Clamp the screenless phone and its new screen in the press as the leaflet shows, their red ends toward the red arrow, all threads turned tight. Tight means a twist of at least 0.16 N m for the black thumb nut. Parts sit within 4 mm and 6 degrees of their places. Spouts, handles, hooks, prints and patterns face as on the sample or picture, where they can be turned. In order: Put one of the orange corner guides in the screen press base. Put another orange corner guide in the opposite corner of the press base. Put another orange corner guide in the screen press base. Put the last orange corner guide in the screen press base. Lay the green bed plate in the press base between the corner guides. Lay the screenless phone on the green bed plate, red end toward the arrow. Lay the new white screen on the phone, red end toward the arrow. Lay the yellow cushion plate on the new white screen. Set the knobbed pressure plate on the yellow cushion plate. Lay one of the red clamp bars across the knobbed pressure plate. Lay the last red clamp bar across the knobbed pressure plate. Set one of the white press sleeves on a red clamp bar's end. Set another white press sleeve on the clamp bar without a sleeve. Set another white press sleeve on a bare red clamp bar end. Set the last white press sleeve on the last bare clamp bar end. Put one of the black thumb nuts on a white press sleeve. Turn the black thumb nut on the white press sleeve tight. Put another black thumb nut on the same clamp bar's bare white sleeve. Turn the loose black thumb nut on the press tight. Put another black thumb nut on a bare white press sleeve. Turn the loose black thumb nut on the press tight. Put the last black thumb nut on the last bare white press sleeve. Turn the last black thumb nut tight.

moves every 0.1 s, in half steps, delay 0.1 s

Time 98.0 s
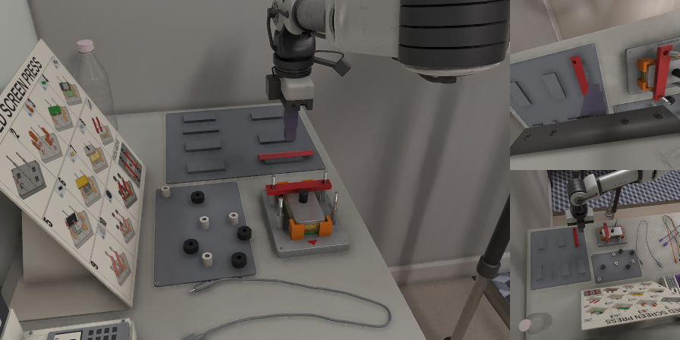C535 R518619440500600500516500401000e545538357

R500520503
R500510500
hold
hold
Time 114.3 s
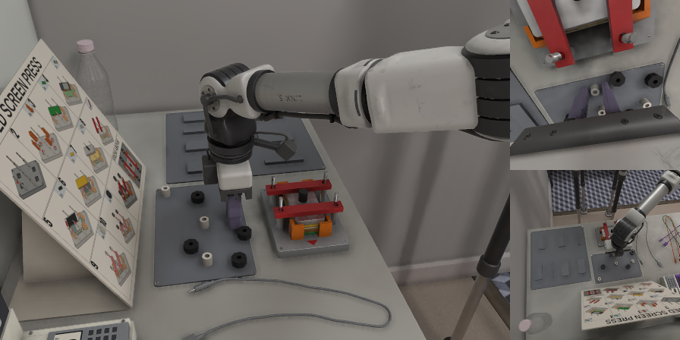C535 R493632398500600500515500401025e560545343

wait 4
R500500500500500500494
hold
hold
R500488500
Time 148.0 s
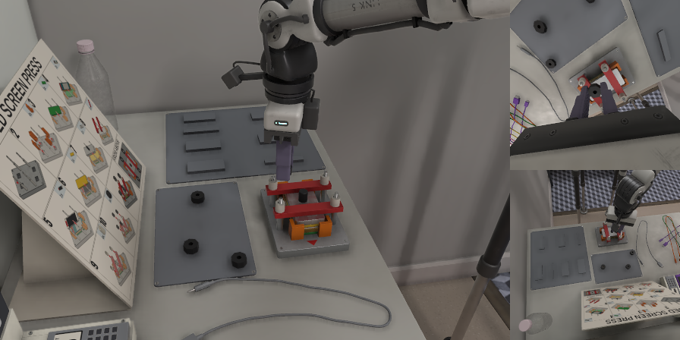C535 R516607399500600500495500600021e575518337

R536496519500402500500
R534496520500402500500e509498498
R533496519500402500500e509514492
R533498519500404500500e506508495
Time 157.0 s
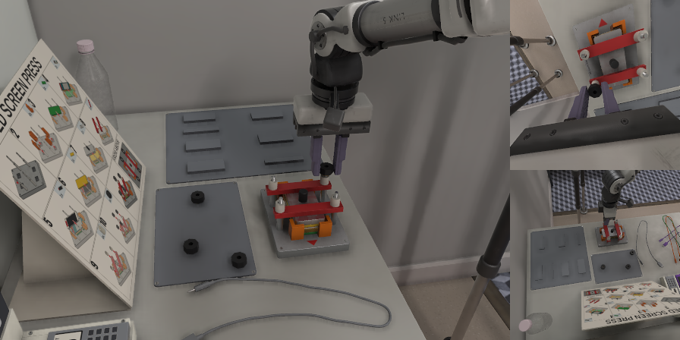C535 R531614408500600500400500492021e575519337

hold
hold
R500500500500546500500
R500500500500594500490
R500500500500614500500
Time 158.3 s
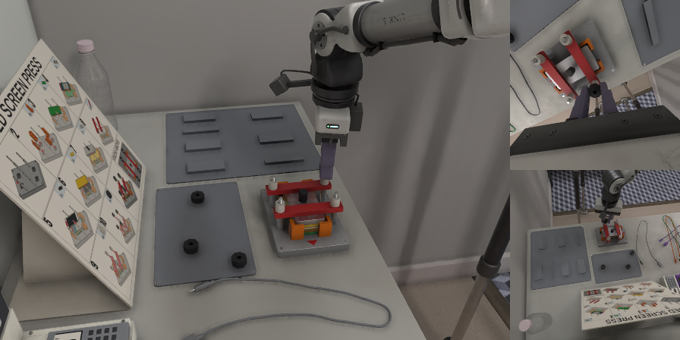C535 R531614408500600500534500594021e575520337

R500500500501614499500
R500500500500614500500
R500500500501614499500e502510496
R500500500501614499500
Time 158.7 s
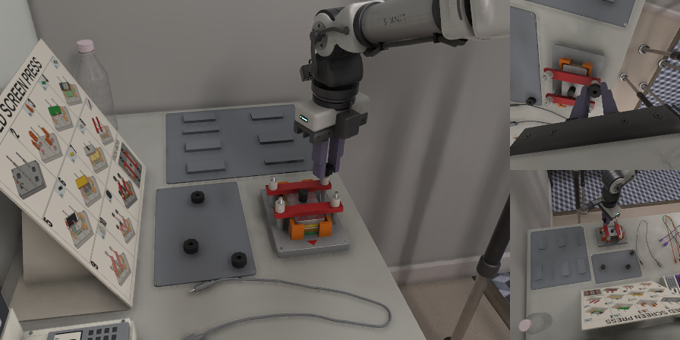C535 R531615408500600500593500538021e575521337

R500500500500616500500
R500500500500616500500
R500500500499614499500
R500500500499614499500
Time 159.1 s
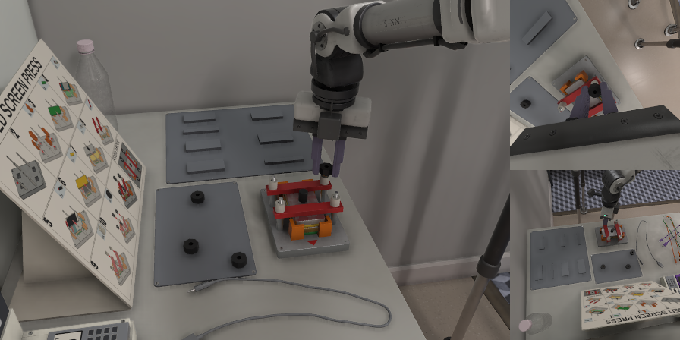C535 R531615408500600500590500456021e575521336

R500500500500614500500
R500500500500614500500
R500500500499614499500
R500500500499614499500
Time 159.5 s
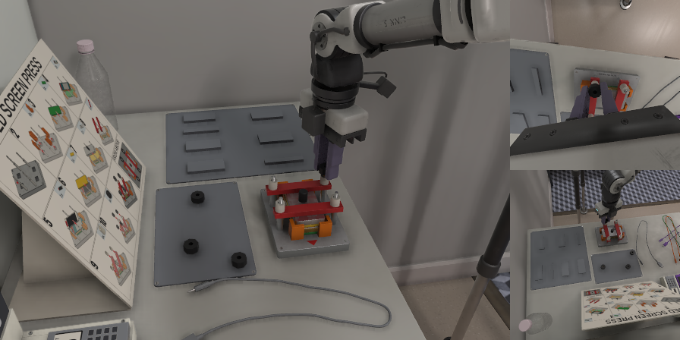C535 R531615408500600500518500402021e575521337

R500500500500614500500
R500500500500614500500e500508500
R500500500499608499510
R500500500500568500509
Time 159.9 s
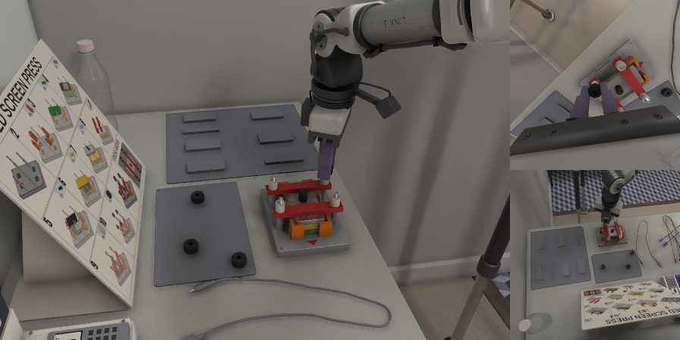C535 R531615408500600500449500414021e575522336

R500500500500526500500
hold
R500500500499494499500
R500500500500456500500
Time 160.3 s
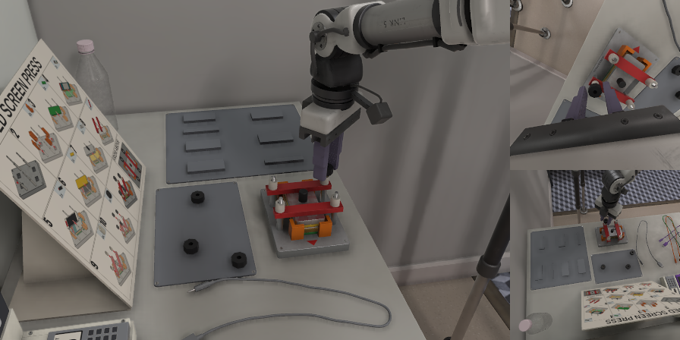C535 R531615408500600500441500420030e575522336

R500500500500416500500
R501500499500396500500
R500500500500394500500
R500500500500392500500
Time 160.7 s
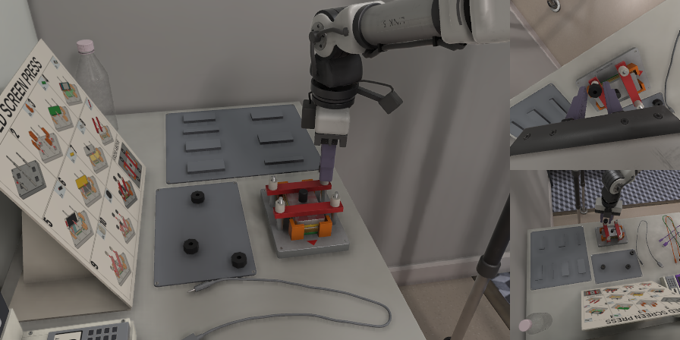C535 R531615408500600500505500400030e575521336

R500500500500392500500
R500500500500392500500
R500500500500394500500
R500500500500394500500e500504500
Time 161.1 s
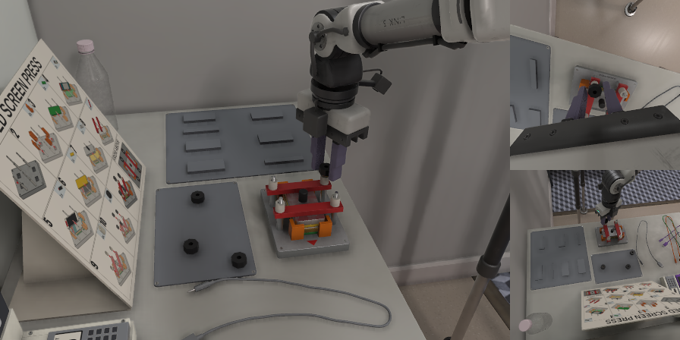C535 R531615408500600500580500440030e575521337

R500500500500392500500
R500500500500392500500
R500500500500392500500
R500500500499394501500
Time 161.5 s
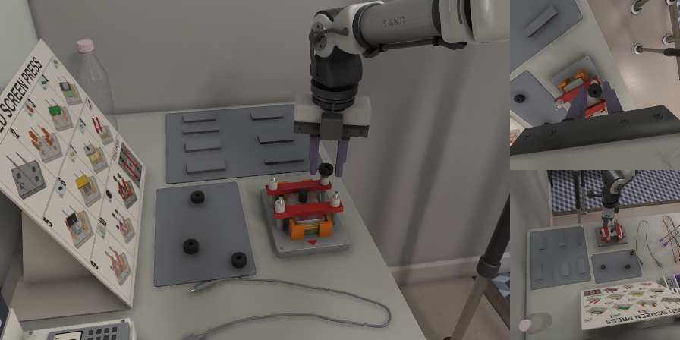C535 R531615408500600500599500515030e575521337

R500500500499394501500
R500500500500392500500
R500500500500392500500e500506497
R500500500500392500500
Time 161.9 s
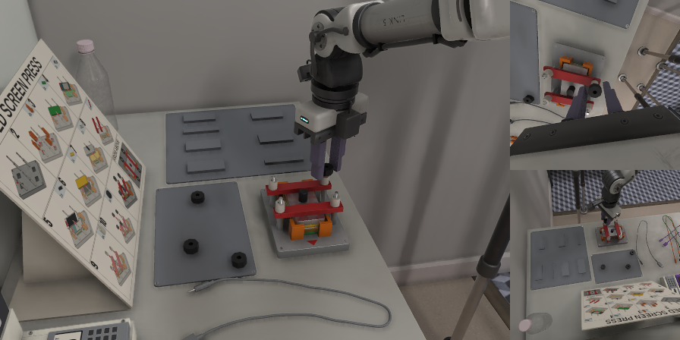C535 R531615408500600500567500574030e575521337

R500500500500394500500
R500500500500394500500
R500500500500392500500
R500500500499392501500
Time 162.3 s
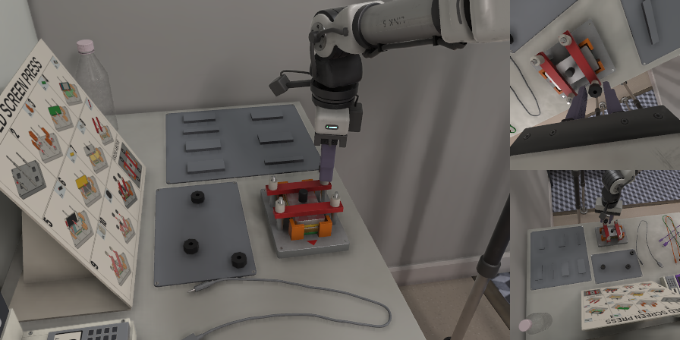C535 R531615408500600500495500600030e575521337

R500500500499392501500
R500500500500394500500
R500500500500394500500
R500500500500392500500
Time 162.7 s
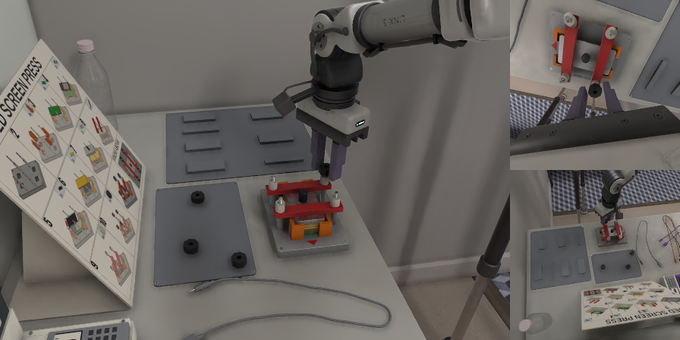C535 R531615408500600500426500567030e575520337

R500500500500392500500
R500500500500392500500
R500500500500400500500
R500500500500438500500
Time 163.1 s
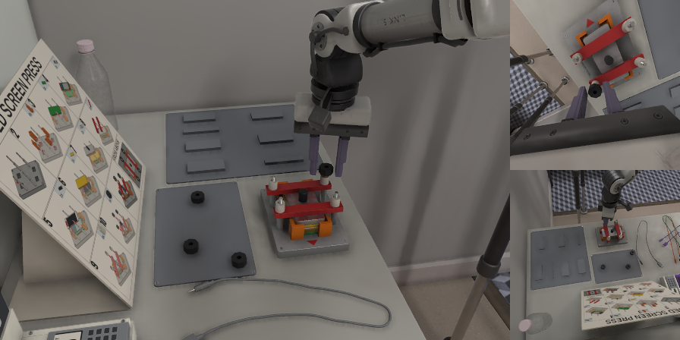C535 R531615408500600500400500497030e575520337

R500500500499476499500
hold
R500500500500500500485
hold
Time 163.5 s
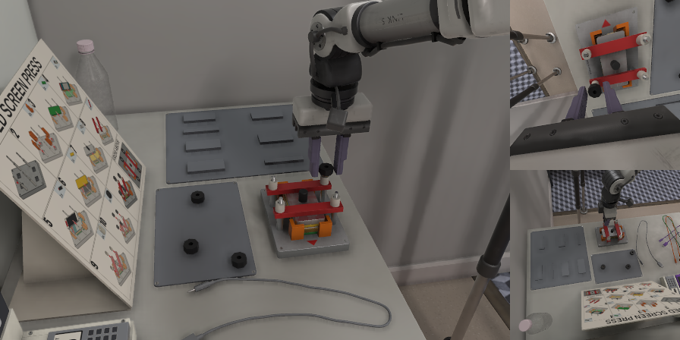C535 R531615408500600500401500486030e575520337

hold
hold
hold
hold
hold
R500500500500500500490
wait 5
R500500500500546500500
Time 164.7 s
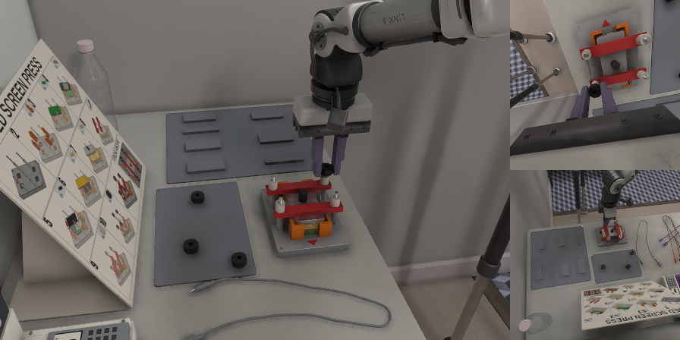C535 R531615408500600500401500486021e575520337

R500500500500594500500
R500500500500614500500
R500500500500614500500
R500500500500614500500e503510495
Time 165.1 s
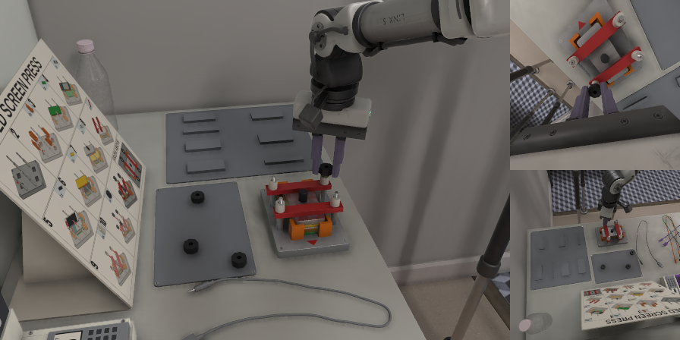C535 R531615408500600500412500548021e575520337

R500500500500614500500
R500500500501614499500
R500500500501614499500
R500500500500614500500
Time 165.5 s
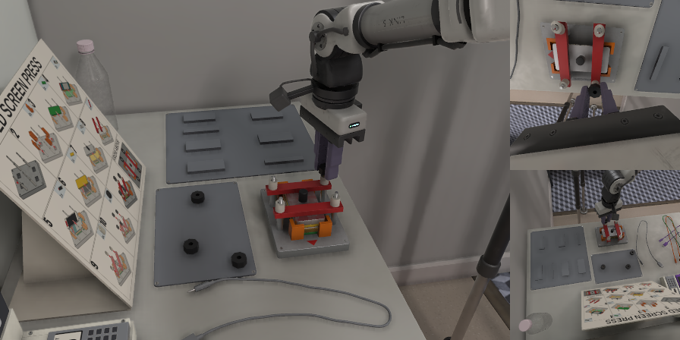C535 R531615408500600500477500597021e575521337

R500500500500614500500
R500500500501614499500
R500500500501614499500
R500500500500614500500
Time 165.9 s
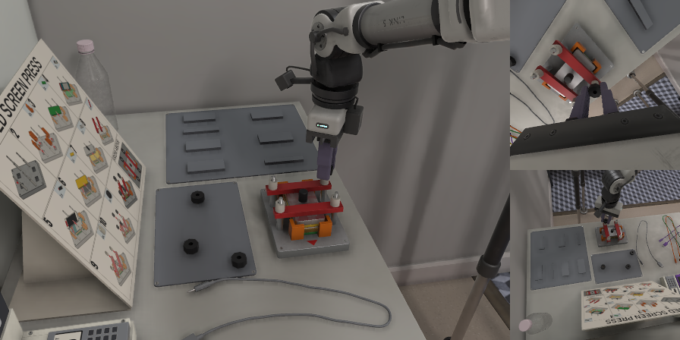C535 R531615408500600500565500576021e575521337

R500500500500616500500
R500500500501616499500
R500500500501614499500
R500500500500614500500
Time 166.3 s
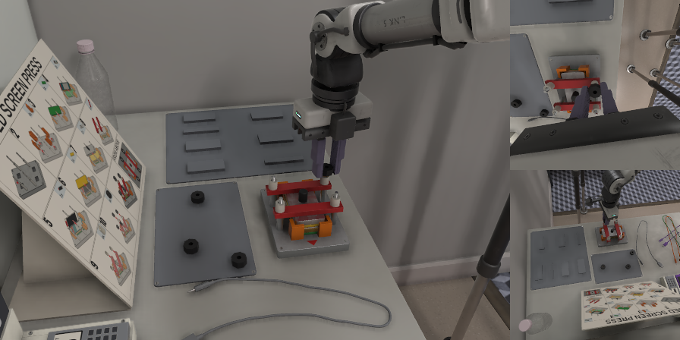C535 R531615408500600500599500513021e575521337

R500500500499614499500
R500500500499614499500
R500500500500614500500
R500500500499614499500
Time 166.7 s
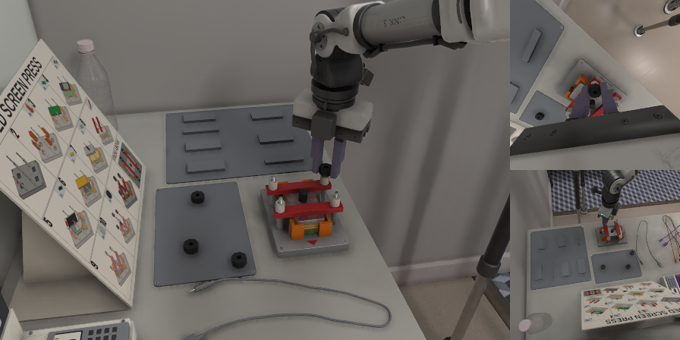C535 R531615408500600500569501428021e575521336

R500500500499614499500
R500500500500614500500
R500500500500616500500e500508500
R500500500500616500500
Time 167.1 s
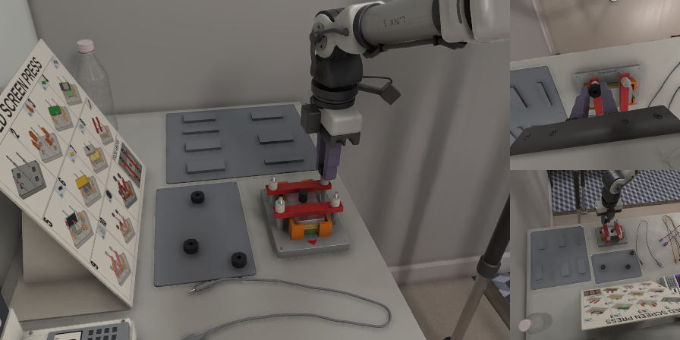C535 R531615408500600500503500400021e575521336

R500500500500606500510
R500500500500568500509
hold
hold
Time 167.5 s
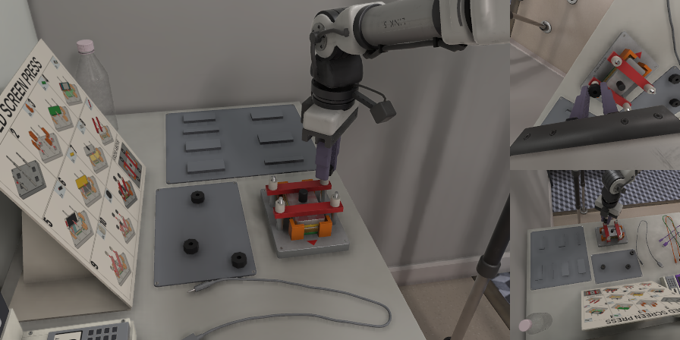C535 R531615408500600500444500417021e575522336

hold
hold
R500500500500494500500
R500500500500458500500
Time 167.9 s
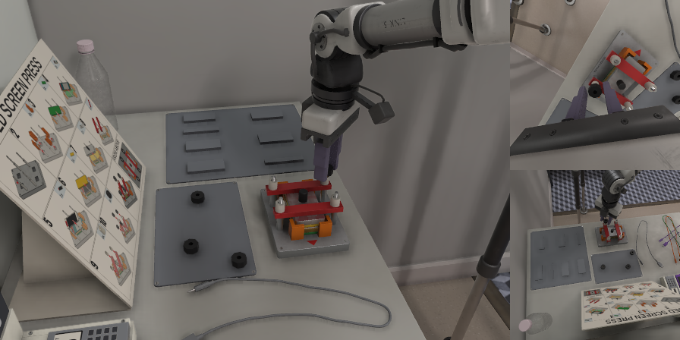C535 R531615408500600500445500417030e575522336

R500500500500416500500
R500500500500396500500
R500500500500394500500
R500500500500392500500
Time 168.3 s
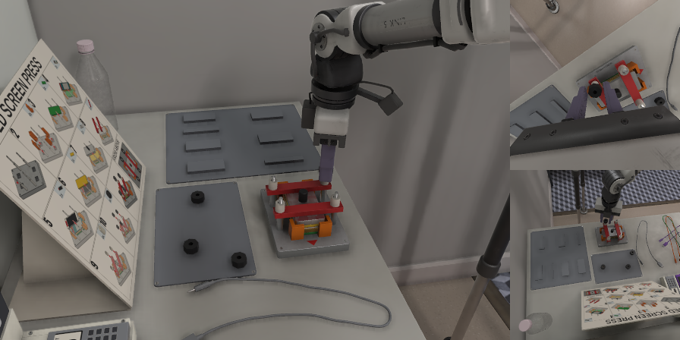C535 R531615408500600500501500400030e575521336

R500500500500392500500
R500500500500392500500
R500500500500394500500
R500500500500394500500
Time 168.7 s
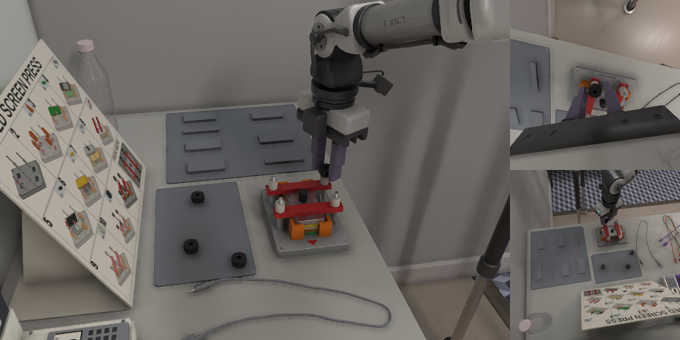C535 R531615408500600500578500437030e575521337

R500500500500392500500e502508496
R500500500500392500500
R500500500500392500500
R500500500500394500500
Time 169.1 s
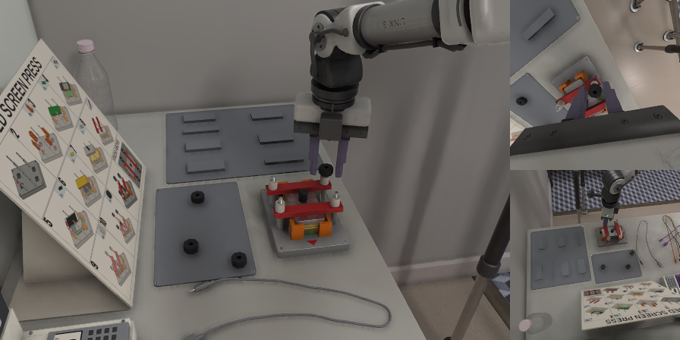C535 R531615408500600500600500501030e575522336

R500500500500394500500
R500500500500392500500
R500500500500392500500
R500500500500394500500
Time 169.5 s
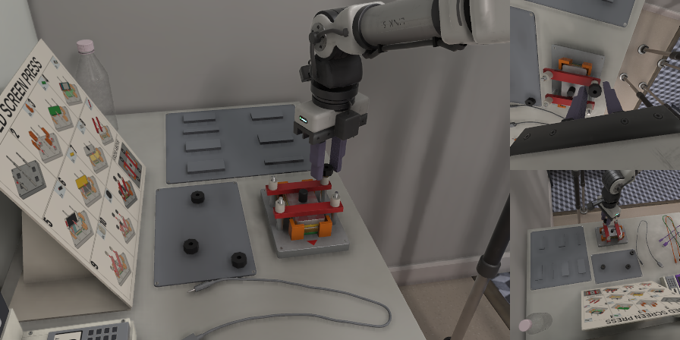C535 R531615408500600500570500571030e575521336

R500500500499394501500
R500500500499392501500
R500500500500392500500
R500500500500392500500
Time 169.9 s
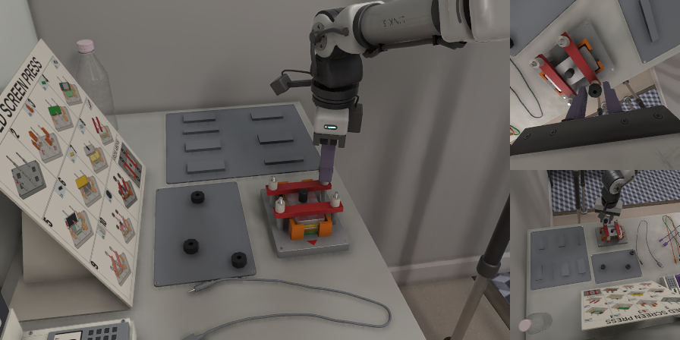C535 R531615408500600500499500600030e575521337

R500500500500392500500
R500500500500394500500
R500500500500400500500
R500500500500436500500
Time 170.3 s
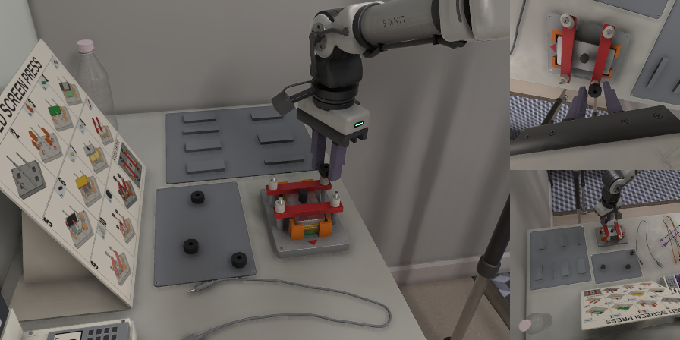C535 R531615408500600500429500571030e575520337

hold
hold
R500500500500500500485
hold
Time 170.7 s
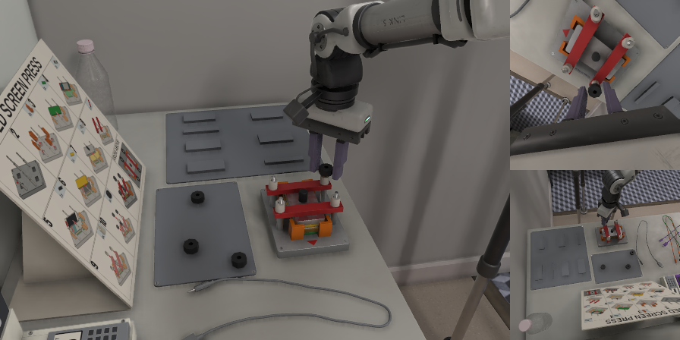C535 R531615408500600500417500556030e575520337

hold
hold
hold
hold
hold
R500500500500500500490
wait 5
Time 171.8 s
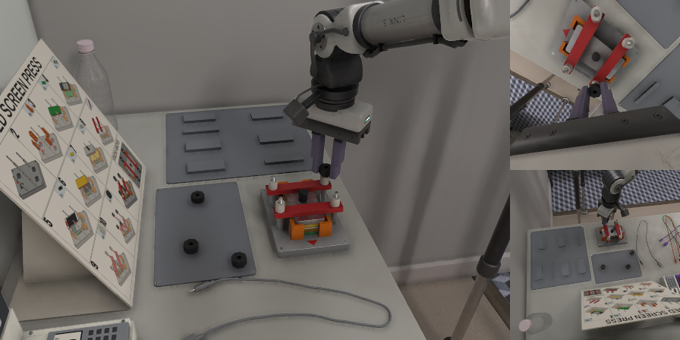C535 R531615408500600500417500556021e575520337

R500500500500546500500
R500500500500592500500
R500500500500610500500
R500500500500612500500e502510496
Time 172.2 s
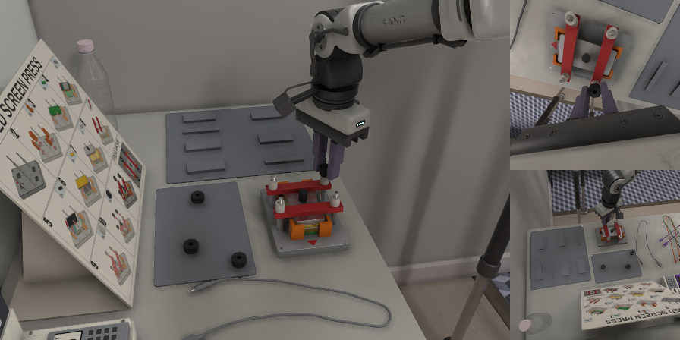C535 R531615408500600500456500590021e575520337

R500500500500612500500
R500500500500612500500
R500500500500614500500
R500500500500614500500
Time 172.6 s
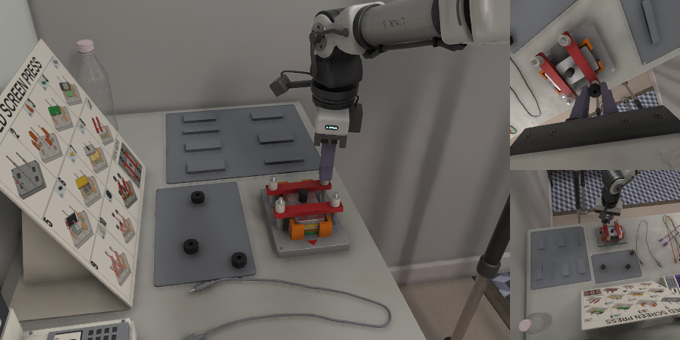C535 R531615408500600500536500593021e575521336

R500500500500612500500
R500500500500612500500
R500500500500612500500
R500500500500612500500
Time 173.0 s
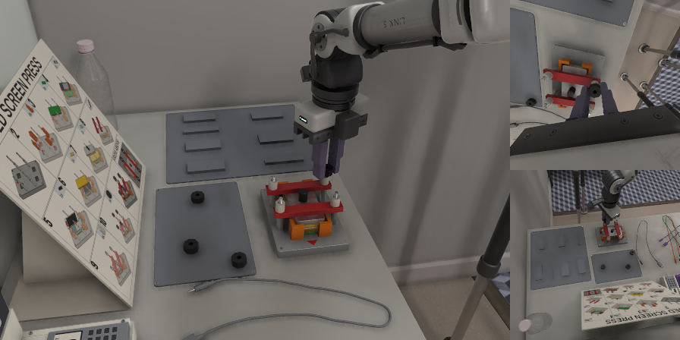C535 R531615408500600500593500537021e575521337

R500500500500614500500
R500500500500614500500
R500500500500612500500
R500500500499612499500
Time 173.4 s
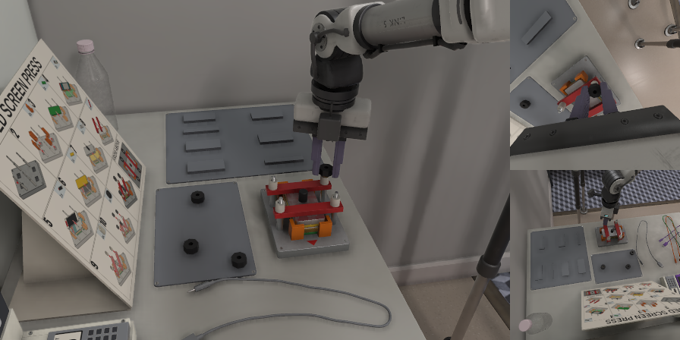C535 R531615408500600500590500457021e575521337

R500500500499612499500
R500500500500612500500
R500500500500614500500
R500500500499614499500e499508499
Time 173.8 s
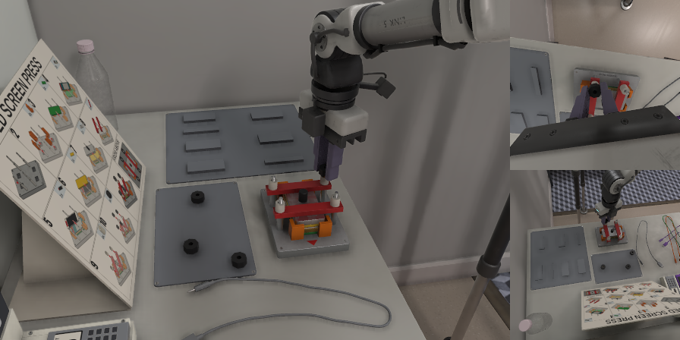C535 R531615408500600500529500404021e575521337

R500500500499612499500
R500500500500612500500
R500500500500612500500
R500500500499606499510
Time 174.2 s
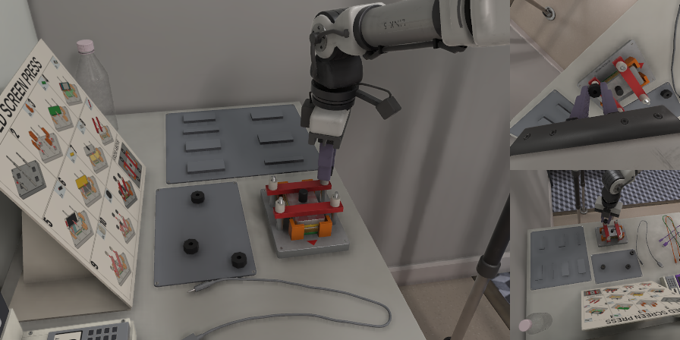C535 R531615408500600500450500413021e575522336

R500500500500568500509
hold
hold
hold
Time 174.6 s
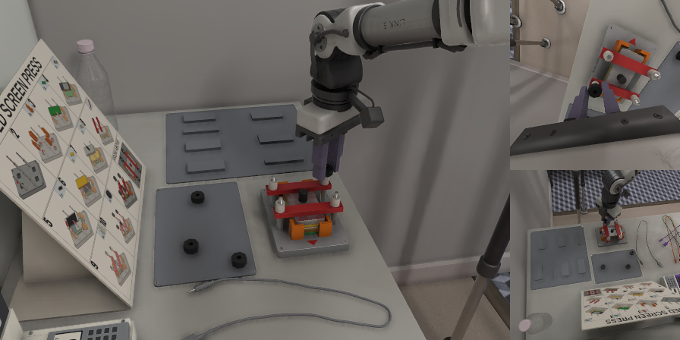C535 R531615408500600500426500432031e575522336

R500500500500500500500
R500500500500494500500
R500500500500456500500
R500500500500416500500
R500500500500396500500
